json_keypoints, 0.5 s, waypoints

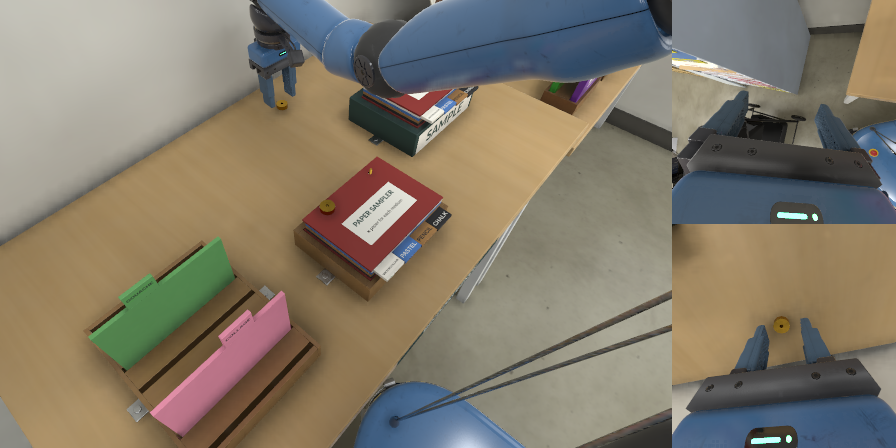R 526 -623 37, 0 0 -100, 58 82 0, 46. L 405 316 131, 62 19 -76, -40 -76 -51, 94. Base. Camera 270 107 611, 10 -58 -81, -98 -19 2
{"right": {"points": [526.6, -623.3, 156.9, 507.4, -650.2, 36.9, 545.5, -596.3, 37.0]}, "left": {"points": [331.4, 292.7, 222.7, 382.5, 272.5, 101.8, 428.0, 359.1, 160.2]}, "base": [0.0, 0.0, 0.000]}

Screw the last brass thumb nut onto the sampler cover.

{"right": {"points": [523.7, -625.9, 133.8, 504.6, -652.8, 13.8, 542.8, -598.9, 13.8]}, "left": {"points": [331.4, 292.6, 222.6, 382.4, 272.4, 101.6, 428.0, 359.0, 160.1]}, "base": [-0.1, 0.1, 0.000]}
